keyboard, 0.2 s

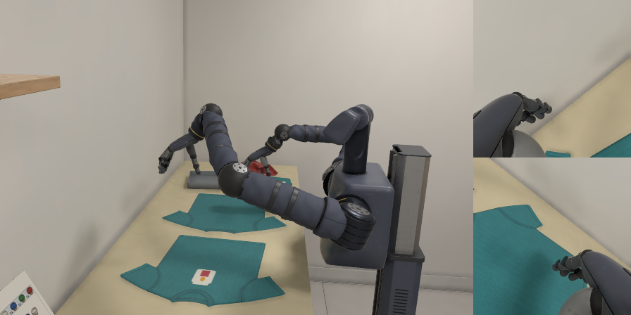R 98 556 1877, 0 100 0, -99 0 16, 96, tips 15 -12 123, 21 106 124, 4 106 125, -13 107 122, -28 104 102. L -176 421 1477, 0 100 0, 99 0 -16, 96, tips 15 12 123, 21 -106 124, 4 -106 125, -13 -107 122, -28 -104 102. Base. Camera 726, 1 24 97, 100 -3 0

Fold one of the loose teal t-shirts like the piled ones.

R> a3 f1 s4 x3 thumb 0 8 1 index 0 -8 1 middle 0 -8 0 ring 0 -8 0 little 0 -6 3 L> a2 f3 s2 x3 thumb 0 -8 1 index 0 8 1 middle 0 8 0 ring 0 8 0 little 0 6 3
